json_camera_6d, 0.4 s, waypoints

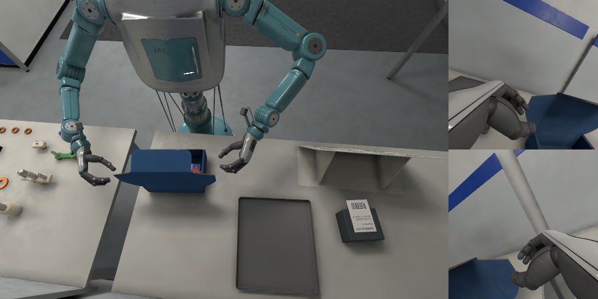R -415 88 847, 92 37 14, -27 85 -45, 27, tips 15 26 124, 21 68 125, 4 68 125. L -4 41 843, -85 37 37, -18 -87 46, 27, tips 15 -26 125, 21 -67 125, 4 -68 125. Base. Camera 1791, -5 -44 -90
{"right": {"position": [-0.415, 0.088, 0.847], "rotation": [0.287, -0.372, -0.883, -0.271, 0.853, -0.447], "gripper": 0.027, "thumb": [0.015, 0.026, 0.124], "index": [0.021, 0.068, 0.125], "middle": [0.004, 0.068, 0.125]}, "left": {"position": [-0.004, 0.041, 0.843], "rotation": [-0.493, -0.324, -0.807, -0.183, -0.869, 0.460], "gripper": 0.027, "thumb": [0.015, -0.026, 0.125], "index": [0.021, -0.067, 0.125], "middle": [0.004, -0.068, 0.125]}, "base": [0.000, 0.000, 0.000]}

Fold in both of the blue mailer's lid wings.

{"right": {"position": [-0.415, 0.088, 0.847], "rotation": [0.287, -0.372, -0.883, -0.270, 0.853, -0.447], "gripper": 0.027, "thumb": [0.015, 0.026, 0.124], "index": [0.021, 0.067, 0.126], "middle": [0.004, 0.068, 0.125]}, "left": {"position": [0.003, 0.086, 0.825], "rotation": [-0.374, -0.356, -0.856, -0.243, -0.854, 0.461], "gripper": 0.027, "thumb": [0.015, -0.026, 0.125], "index": [0.021, -0.068, 0.126], "middle": [0.004, -0.068, 0.126]}, "base": [0.000, 0.000, 0.000]}
